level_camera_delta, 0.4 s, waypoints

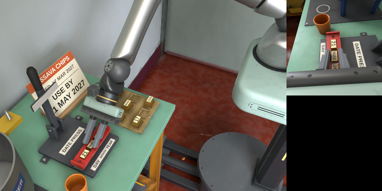R -149 715 494, -34 63 -70, -90 0 43, 21. Camera 767, 0 72 69, 100 0 0

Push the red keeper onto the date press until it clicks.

R501493501501500499500
